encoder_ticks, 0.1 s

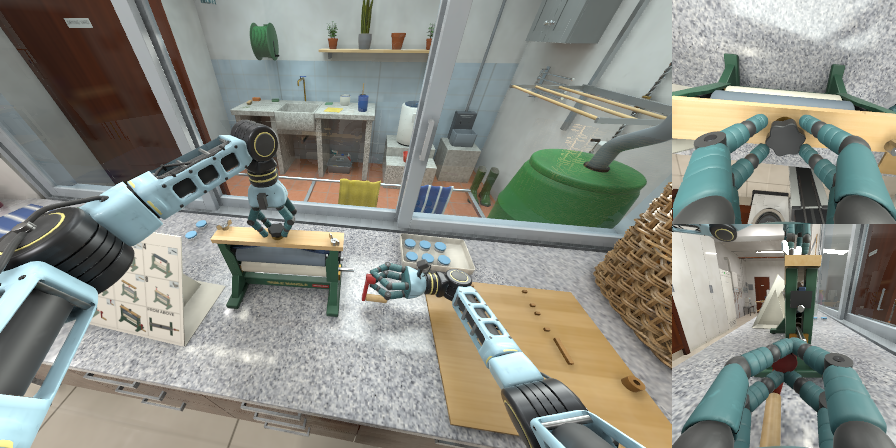R joints 23 20 -13 59 116 -85 -11, 517 -118 108, 10 100 1, 100 -10 1, 0, tips 20 3 127, 19 10 133, -19 5 129, -19 -6 129. L joints 91 25 -80 67 88 -100 131, 573 144 258, -1 -1 -100, -2 -100 1, 32, tips 18 23 131, 19 -24 131, -19 -24 131, -19 24 131. Torso joints 846. Base. Camera 140 -2 635, 76 -1 -65, -2 -100 0
2315,2281,1898,2716,3362,1086,1920,0,20,3,127,19,10,133,-19,5,129,-19,-6,129,3088,2334,1142,2816,3046,906,3540,32,18,23,131,19,-24,131,-19,-24,131,-19,24,131,846,0,0,2048

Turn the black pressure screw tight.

2315,2280,1898,2716,3362,1087,1921,0,19,12,122,19,-18,116,-19,-14,117,-19,15,117,3085,2335,1145,2818,3044,906,3637,21,18,20,131,19,-21,131,-19,-21,131,-19,21,131,846,0,0,2048
